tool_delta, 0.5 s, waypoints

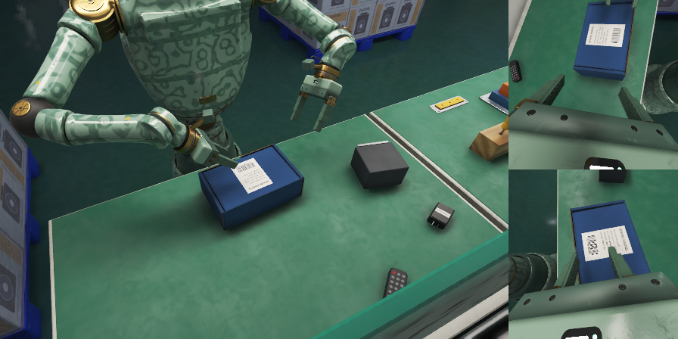R -78 600 602, 67 70 25, 46 -13 -88, 54. L 137 556 696, -38 76 -52, -45 34 83, 100. Base. Camera 1536, -1 73 68, 100 1 0

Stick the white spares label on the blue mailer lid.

R463507402501500500546 L500500500 B500500500
